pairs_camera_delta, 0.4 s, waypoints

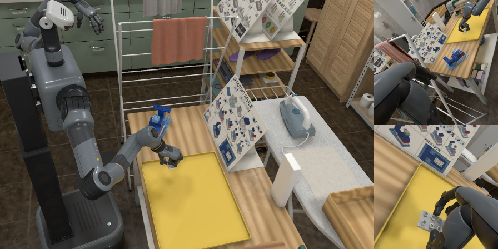R -73 180 1654, -8 73 68, 100 3 9, 14, tips 17 25 108, 26 66 110, 6 44 66, -13 42 58. L -499 -487 1831, -7 73 68, -92 -30 24, 96, tips 17 13 122, 29 -106 123, 6 -107 125, -18 -107 121. Base. Camera 2129, 7 -73 -68

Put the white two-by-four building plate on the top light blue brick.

R: position x=+26 y=-46 z=+26 rotation rx=+2.3 ry=-19.2 rz=-17.9 grip=-14 thumb thumb_x=+1 thumb_y=+11 thumb_z=-4 index index_x=-1 index_y=-10 index_z=-5 middle middle_x=+0 middle_y=+0 middle_z=-1 ring ring_x=+0 ring_y=+0 ring_z=+0 | L: position x=+0 y=+0 z=+0 | base forward=+0 left=+0 turn_left=+0.0
